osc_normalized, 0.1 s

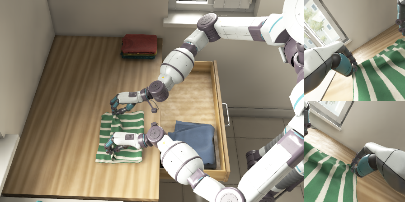R 841 -185 172, 50 0 -86, 86 -3 50, 0, tips 24 52 151, 32 70 155, 6 65 152. L 846 49 169, 50 -1 -87, -86 3 -50, 0, tips 22 -53 151, 28 -70 154, 6 -65 152. Base. Camera 682 1061 1618, -1 -67 -74, -100 1 1

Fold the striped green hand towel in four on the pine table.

[-0.004, -0.004, -0.014, 0.000, 0.000, 0.000, 1.00, 0.000, 0.000, 0.000, 0.000, 0.000, 0.000, 0.000, 0.000, 0.000, -0.003, 0.002, -0.010, 0.000, 0.000, 0.000, 1.00, 0.000, 0.000, 0.000, 0.000, 0.000, 0.000, 0.000, 0.000, 0.000, 0.000, 0.000, 0.000]
